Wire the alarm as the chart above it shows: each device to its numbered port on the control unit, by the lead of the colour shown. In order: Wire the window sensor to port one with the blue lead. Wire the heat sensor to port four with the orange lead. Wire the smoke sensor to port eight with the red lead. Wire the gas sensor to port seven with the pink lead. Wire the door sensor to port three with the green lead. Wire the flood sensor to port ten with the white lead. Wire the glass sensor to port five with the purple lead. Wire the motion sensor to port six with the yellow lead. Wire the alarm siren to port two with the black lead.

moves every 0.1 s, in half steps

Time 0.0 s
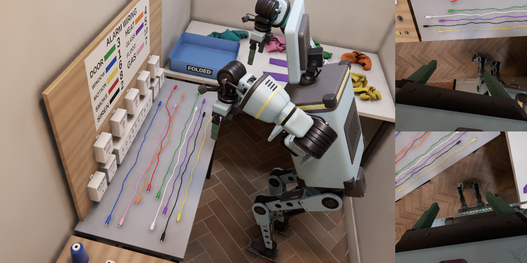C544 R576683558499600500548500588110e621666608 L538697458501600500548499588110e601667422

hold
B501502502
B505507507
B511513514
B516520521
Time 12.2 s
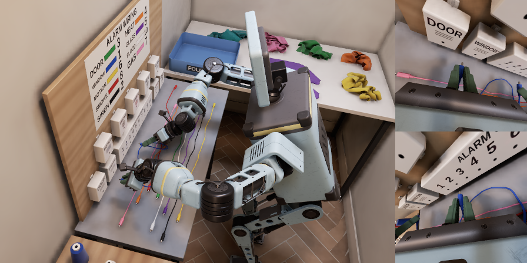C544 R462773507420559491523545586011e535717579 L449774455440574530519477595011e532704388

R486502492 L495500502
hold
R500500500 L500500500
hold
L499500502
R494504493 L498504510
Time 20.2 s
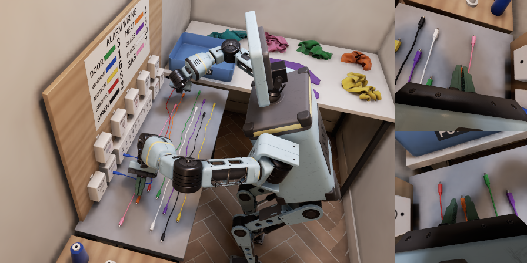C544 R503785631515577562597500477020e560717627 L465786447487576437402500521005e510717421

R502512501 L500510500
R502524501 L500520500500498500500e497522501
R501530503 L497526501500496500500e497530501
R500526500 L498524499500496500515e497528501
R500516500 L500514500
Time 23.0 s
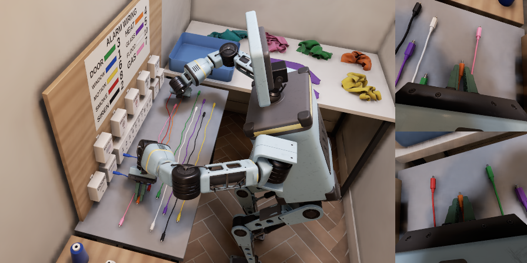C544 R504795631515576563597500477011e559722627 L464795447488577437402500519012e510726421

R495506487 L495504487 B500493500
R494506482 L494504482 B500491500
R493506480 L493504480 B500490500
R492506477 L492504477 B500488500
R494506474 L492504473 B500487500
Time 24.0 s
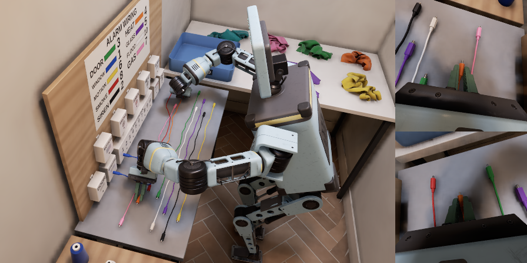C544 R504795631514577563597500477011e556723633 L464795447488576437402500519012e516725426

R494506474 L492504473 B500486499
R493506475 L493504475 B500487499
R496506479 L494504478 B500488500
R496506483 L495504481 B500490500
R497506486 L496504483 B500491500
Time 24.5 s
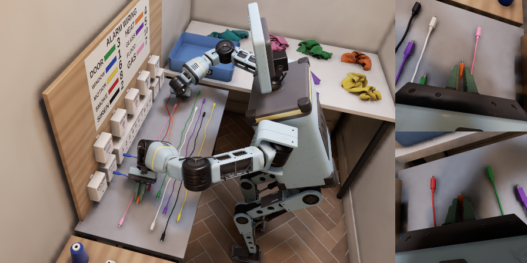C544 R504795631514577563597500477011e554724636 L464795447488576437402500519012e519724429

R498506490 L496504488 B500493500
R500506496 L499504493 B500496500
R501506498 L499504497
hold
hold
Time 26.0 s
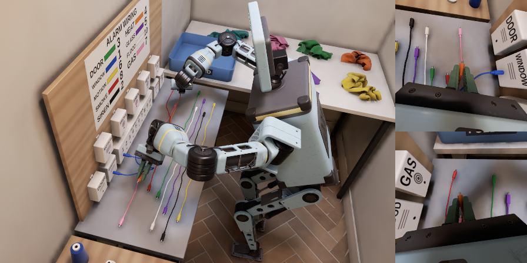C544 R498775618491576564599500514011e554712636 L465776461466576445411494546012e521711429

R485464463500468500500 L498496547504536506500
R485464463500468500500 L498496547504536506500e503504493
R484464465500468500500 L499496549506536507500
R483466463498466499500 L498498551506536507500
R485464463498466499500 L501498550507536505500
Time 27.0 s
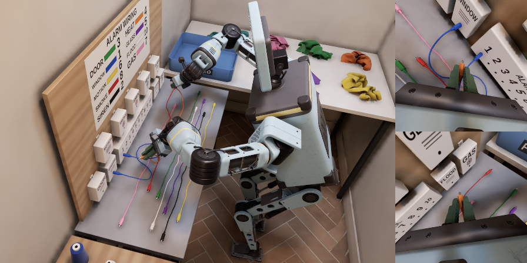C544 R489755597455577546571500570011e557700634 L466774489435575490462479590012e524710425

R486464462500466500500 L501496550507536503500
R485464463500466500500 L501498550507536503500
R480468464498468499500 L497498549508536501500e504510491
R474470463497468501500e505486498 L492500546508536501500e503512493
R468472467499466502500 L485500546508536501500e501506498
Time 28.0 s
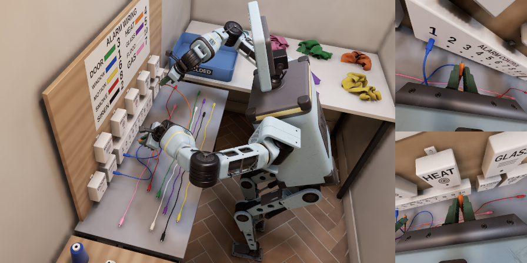C544 R475742581438577515524500597011e557696632 L460774512442572539520466592012e524712424

R495496496 L497500507502506501500
L499500502500502500500
R500500500
hold
hold
hold
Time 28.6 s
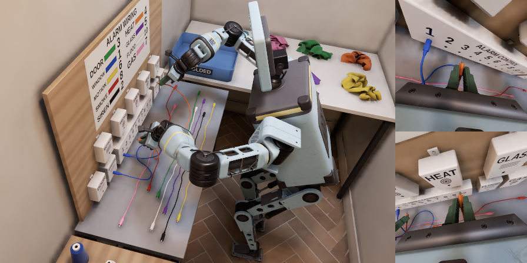C544 R474741581437576514523500597011e557696632 L460774513443572540521466592012e524712425

hold
hold
R493506495 L497506507
R488510488 L495512517
R477518482 L492520529
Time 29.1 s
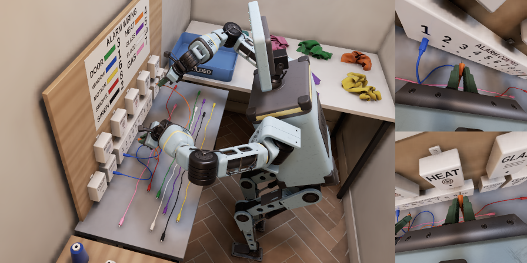C544 R472743579437576515523500597011e556697631 L459776515443572540521466592012e523713426

R471522477 L491526537
R469520481 L487524538
R471512486 L484520532
R476506495 L483510521
R480502502 L481504509
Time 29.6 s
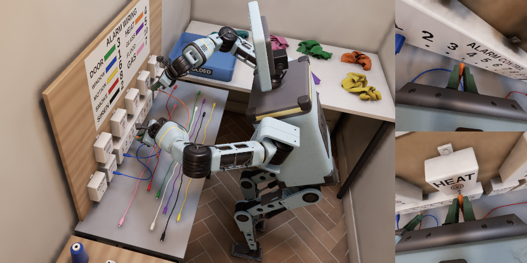C544 R465747576437577515523500597011e551700624 L455781523443572540521466592012e518715436

R481500503 L481500505
R481500503 L481500505
R476502505 L479500504
R476502505 L477502503
L479502504
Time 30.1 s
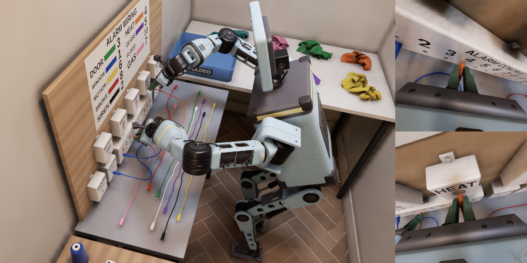C544 R462746577438577515523500597011e550701622 L452781524444573540521466592012e517715438

hold
hold
R476504505 L479502504
R469502507 L472502506
L469502507
R469504507
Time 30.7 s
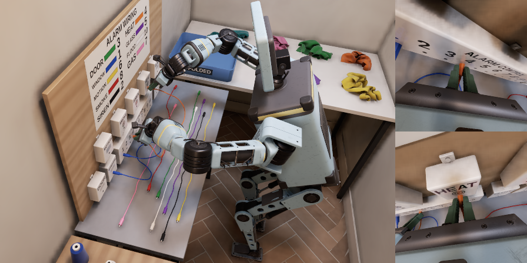C544 R462746577439578515523499597011e549701621 L452781524445573539520466592012e517715440

hold
hold
R484502502 L486500503
R498502499 L498500499
R502502501 L501500498
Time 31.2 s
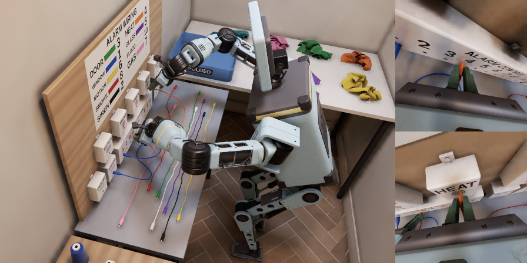C544 R462746577438577515523500597011e550701623 L452781524444572540521466592012e517715438

R500500500
hold
hold
R500500500500500500512 L500500500500500500512
hold
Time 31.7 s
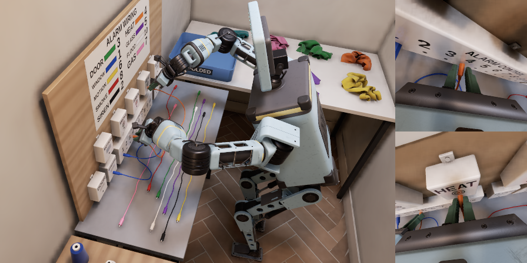C544 R462746577437577515523500597018e550701623 L452781524444572540521466592024e517715438

hold
hold
hold
hold
R507494499 L509492495
R517486496 L518484488
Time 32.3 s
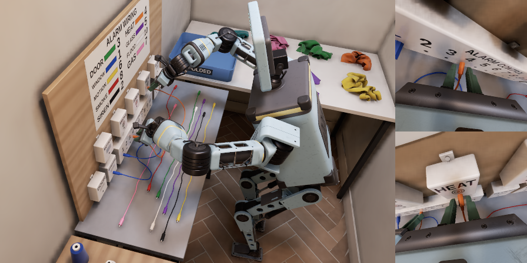C544 R463745576437577515523500597023e551700623 L453780523444572540521466592024e517714437

R533476494500502500500 L534474480499494502500e513494469
R551470493500506500500 L548468472497486501497
R570478494500514500500 L551476471496476500500
R584490500501524498500 L550486473494470500500
R590498503501528498500 L548490472493466501500
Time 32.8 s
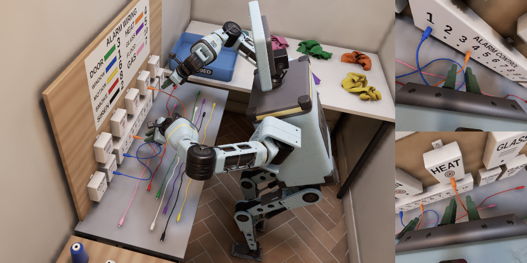C544 R479740575439577521533500595023e555694627 L465774517437573528506469595021e520711431

R590500507500530500500 L548490472494464500497
R581506518500532500500e516480504 L550492473492464499500
R569514531501534498500 L548490472492466499500
R556524549501534498500 L543492468493466497500
R541530563501532498500 L534492464493466497497
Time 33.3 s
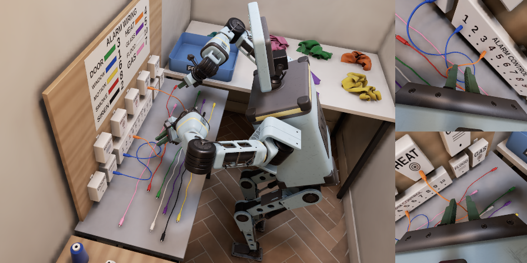C544 R500744583449576540562500579023e559690630 L479771507433574498471476593015e520708434

R530540575501532498500 L527498461493466497500
R521544580500530500500 L518502457493464497500
R516544582500530500500 L507504451493464495500
R516542582500530500500 L498504447493466495497
R516542582500530500500e520520534 L491506444493466495500
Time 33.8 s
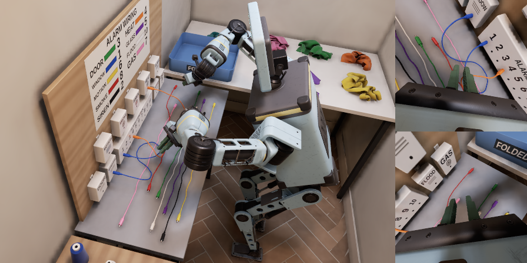C544 R506756606463577552582500558023e563697641 L482771494441575472441483579012e519706436

R516542582500530500500 L485506442493466495500
R516544582500530500500 L483508441495464496500
R514544582501528498503 L485508442496464494500e501516487
R510544580501530498500 L485508442496466494500e502512490
R504544575500530500500 L484510444496466494497e501510492
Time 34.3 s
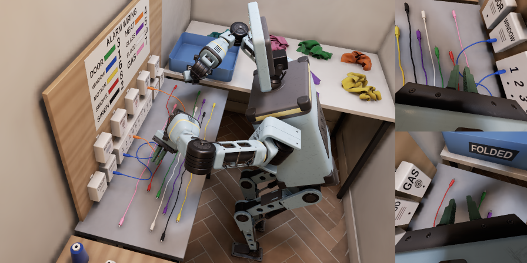C544 R510768628480577561595499532026e569704650 L477774478458576451418490556012e520708434

R490546572500530500500 L485510446496466494500
R473546565500532500500 L488516452496466494497
R458550554500532500500 L492530456496466494500
R447546545501530503500 L491534464496468494500
R446540536502526501500 L493538469499470493500
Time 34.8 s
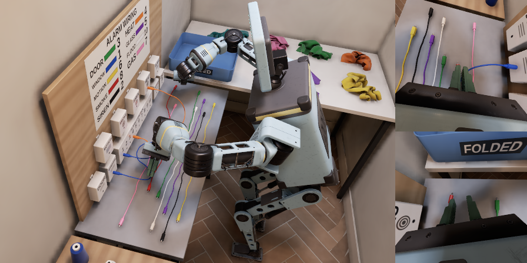C544 R500781645499577564600500502026e564713648 L474780466481576438404497527005e519713435

R452532528500520500500 L497538477500472494500
R465522518499514502500 L497528486499480497500
R478514511499508502500 L499516493499488497500
L500508496
hold
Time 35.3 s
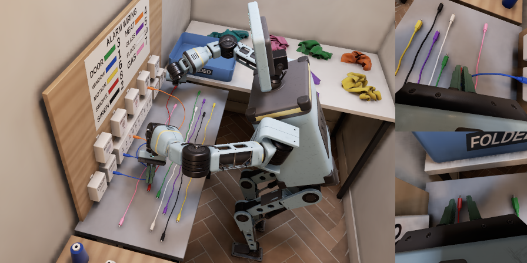C544 R494786649505577564600500492026e558719642 L474786463492577436401500513005e517717437

hold
hold
R495512502 L500510500
R490524504 L500522500
R490528504 L500528500500498500500
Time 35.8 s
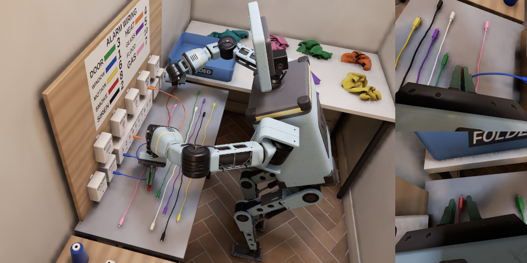C544 R493789649505577564600500493026e557720641 L474789462492577436401500513005e517718437

R491524505 L499524502500498500514
R495514502 L499514502
hold
R500500500
R500502500 L500502500
R500508500 L500508500
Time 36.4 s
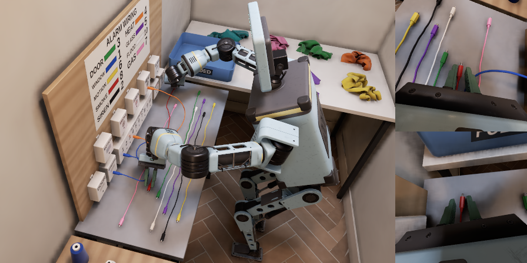C544 R492792650505577564600500493026e556722640 L474792463492577436401500513019e516720438

R500516500 L500516500
R500518500 L500518500
R500518500 L500518500
R500512500 L500512500
hold
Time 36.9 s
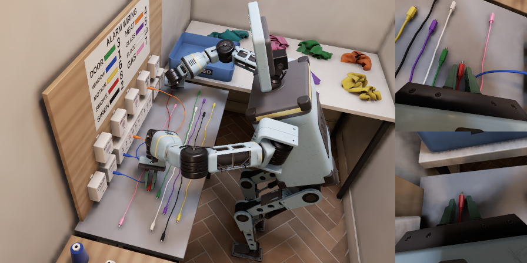C544 R492795650505577564600500493026e556724639 L474795463492577436401500513019e516721439

hold
R500504500500500500474 L500506500500500500481
hold
hold
hold
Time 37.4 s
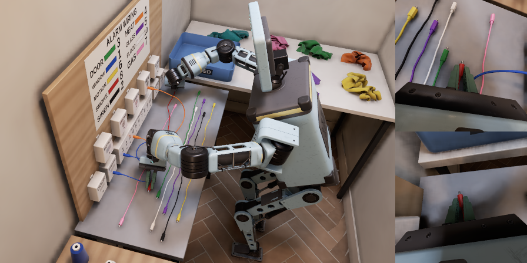C544 R492795649505576564600500493011e556725639 L474795463492576436401500512011e516721439

hold
hold
R501496498 L497492501e503500493
R504484495 L498476504e503492493
R514466488500498500500 L501452507e502480496
R527454481500496500500e515464517 L504434512
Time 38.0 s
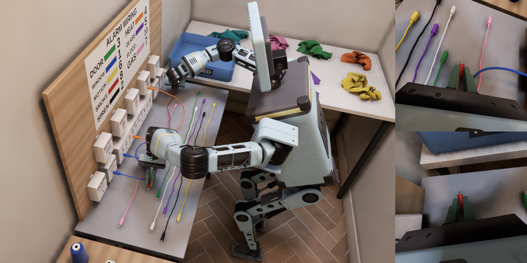C544 R492793649504577564600500493011e557722641 L474792463492577436401500513011e516719438

R542452467500486500500 L501424518500508500500
R551454456500478500500 L493424521500516500500
R562466450501474498500 L490448520498526499500e505474498
R562464445501472498500 L483462519500534500500e506484492
R559466442499472497500 L484472517500536500500
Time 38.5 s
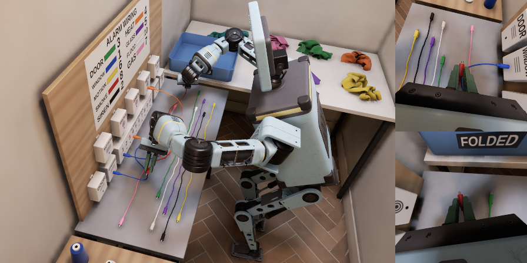C544 R508780636490576564599501514011e566711649 L472773469480577439405500531011e518710437

R552466437499470497500 L484474517500536500500
R542470431501470498500 L484474517500538500500
R530472422500470500500 L483472519500538500500
R514476413500468500500 L483472519500536500500
R498480410501468498500 L483472519500536500500
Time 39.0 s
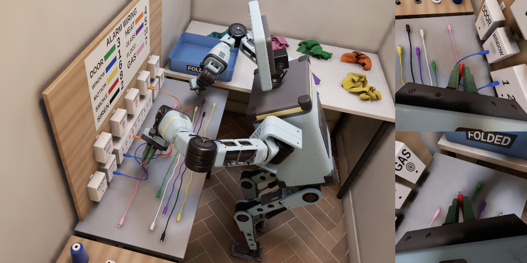C544 R517772618474577559592500540011e566705648 L468767474462577449420500560011e521705434

R486486408501470498500 L483472519500536500500
R479488405500470500500 L483472519500536500500
R476490406498470499500e463486443 L485472522500538500500e513494479
R475490408498470499500 L485472522500538500500e514498478
R473490409499470502500 L485472520500536500500
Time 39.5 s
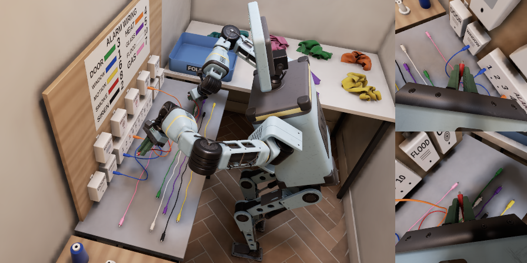C544 R512768589458577548574499567011e555702633 L463758480445577467449500586011e524702429

R468492411499470502500 L487470521500536500500
R459498420500468500500 L487472521500538500500
R446504437500468500500 L487472521500538500500
R432510455498468499500 L486472522500536500500
R423516470498468499500 L488472523500536500500
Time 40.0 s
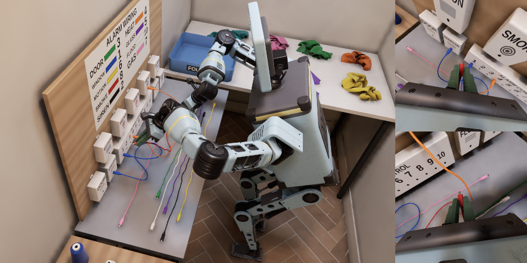C544 R500768570446577535554499584011e549703622 L460751485437577486479500598011e528700423

R414522488499468502500 L488472523500536500500
R411524500499470502500e498518506 L489472521500536500500
R417524507498474499500 L490474520500536500500
R430520506499478502500 L491478518500532500500
R450514505499484502500 L492482514500522500500
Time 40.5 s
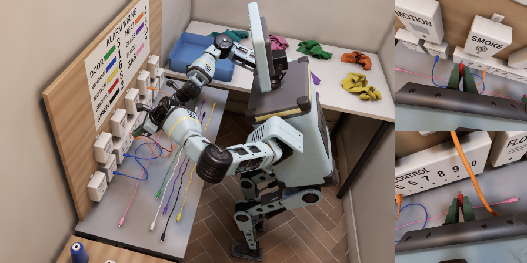C544 R476774568438577518527500596011e547709622 L456743492437577510516500599011e530700420

R470510505500490500500 L497490507500512500500
R486504503 L498496504500506500500
hold
R499500502 L500500500
hold
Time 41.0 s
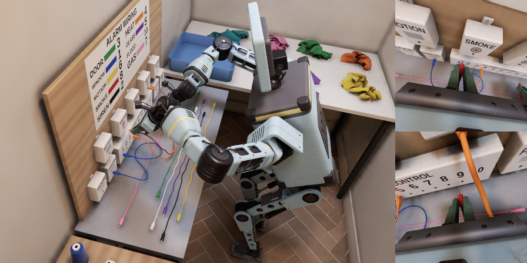C544 R472775569438577515523500597011e547711621 L456741493437577514522500597011e531700420

hold
hold
hold
hold
hold
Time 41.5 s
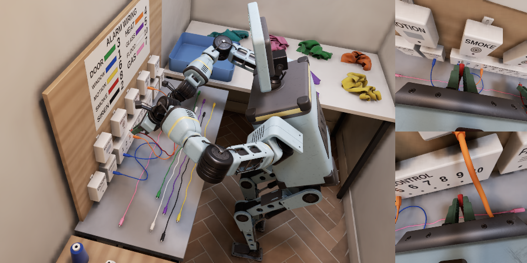C544 R472775569438577515523500597011e547711622 L456741493437577514522500597011e531700420

R492506492 L496508509
R483514482 L491514522
R474522474500498500500 L484522532e479508526
R468524474 L480524537e473512534
R468516483 L477518529
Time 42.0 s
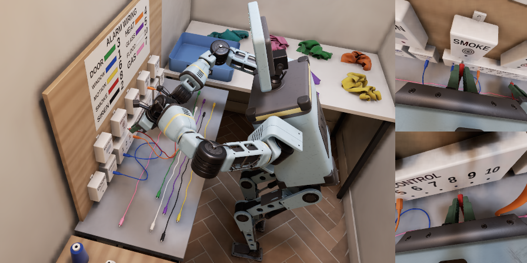C544 R466780564438577515522499597011e544714615 L452746500438577514522500597011e526701425

R472508495 L478508517
R475500503 L479502509
R480500502 L480500507
R481500503499500502500 L481500505
R476500505 L480500502
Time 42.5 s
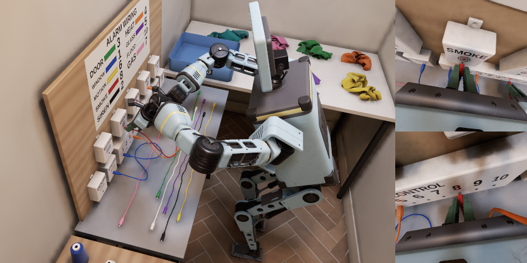C544 R461780564438577515522500597011e543716612 L448747502438577514522500598011e524701430

L481500503
hold
hold
R474500506 L477500503
R466500508 L472500506
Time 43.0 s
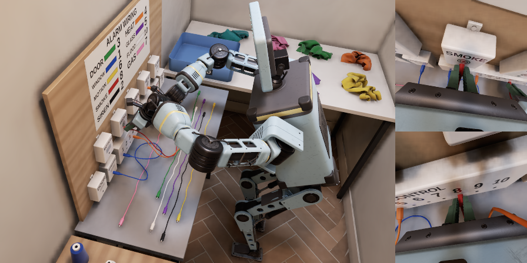C544 R460780564439578515522499597012e542717611 L447747502439578514522500598011e523701431

L474500505
R474500506
L474500505
hold
R476500505 L477500503
R488500504 L488500502
R500500500 L498500499
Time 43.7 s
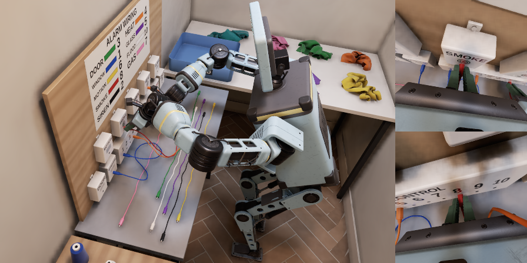C544 R460780564439578514522499597011e542717611 L447747502439578513522500598011e523701432

R502500501 L501500498
hold
R500500500
hold
R500500500500500500512 L500500500500500500512
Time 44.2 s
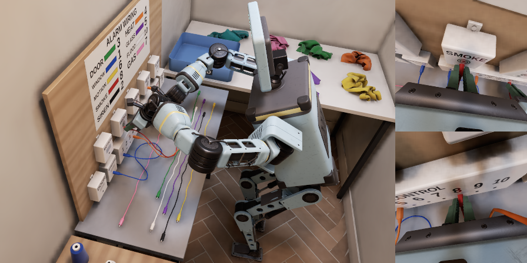C544 R460780564437576514522500598011e542716612 L447747502438577514522500597012e523701430

hold
hold
hold
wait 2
R504496500 L510490498
R510492498 L523480492
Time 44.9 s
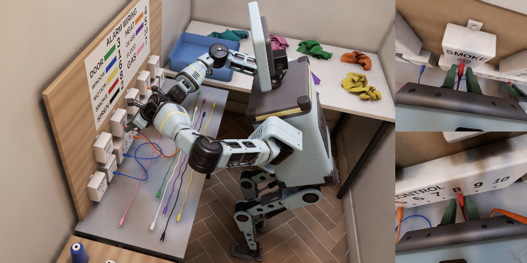C544 R460780564437576514522500598023e543716612 L447747502438577514522500597023e524701430

R517484496 L539468479501498498500
R524480495500502500500 L552460463500494496500
R535476495500506500500 L559460442499490493500e537492448
R543478496501512498497 L562464424499486491500
R544484499501518498500 L563468416498484490500
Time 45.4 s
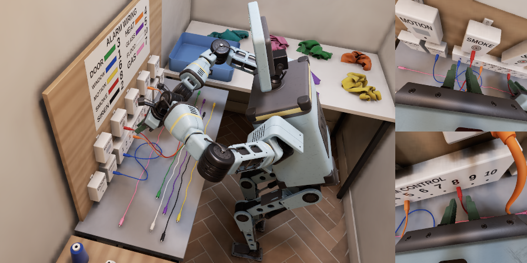C544 R468775563438577517527500596020e544712614 L461736490440579510515500599023e533698418

R543490501500522500500 L563466416498484488500
R542492502500522500500 L563468416498484488500
R542494502501522498500 L563468416498484488500
R543494501501524498500 L563468416500484489500e547518455
R543494501500524500497 L563466416500484489500
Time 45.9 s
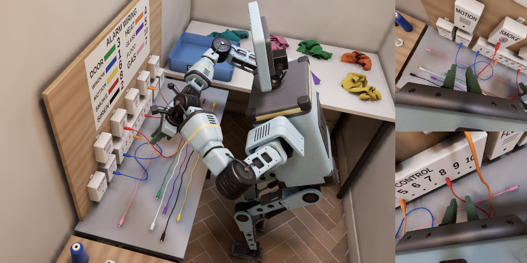C544 R480772563443577530546500589020e544709613 L479727466447585501501500600023e547699403

R542494502502522501500 L561466415501484487500
R542494504502522501500 L562466418501484487497
R539494505500524500500 L563466416500484489500
R537496509501524498500 L563466416500484489500
R534498512501522498500 L562466418501484487500
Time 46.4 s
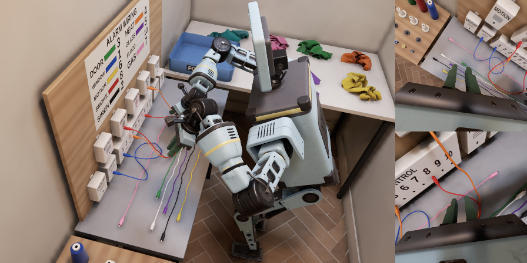C544 R492771564451576542565500576017e544707610 L496717444456589494486499599020e560706393

R531498515500522500497 L561468421501484487500
R520498515500516500500 L545478443501488492500
R511498511500510500500 L528486464500492496500
R506500507500508500500 L517490475500494496500e518496494
R506500507500506500500 L515490478500496496500e524486495
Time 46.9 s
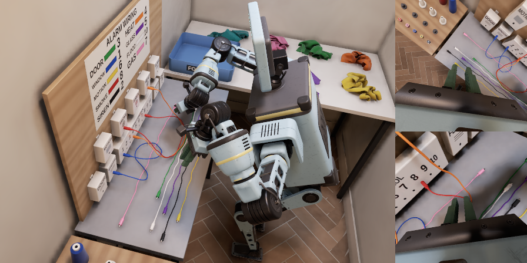C544 R497770568457576548575500566014e544707611 L507712430463592491477500597020e567709389

R506500507500506500500 L516488476499496497500e526486494
R508500508500506500500 L518490477499496497500e526490494
R508502508501506498500 L518492477502494496500e528488494
R507500509500508500500 L519494471502494496500e531492493
R506498511500508500500 L521494465501494498500e535494493
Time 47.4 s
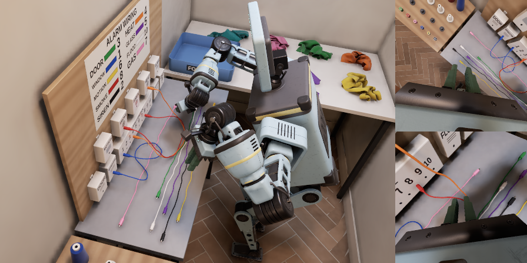C544 R498770569460577550578500562014e544707611 L511710424465593490473500596020e575706387

R508500512500508500500 L522496463501492498500e537494494
R508500512500510500500e503488499 L522496462501490498500e537496494
R508500512500510500497e503484497 L521498461501492498500e535498495
R507500514500510500500e504490502 L513512462500490500500e529512493
R508502518500512500500 L505528463497490503500e525524491
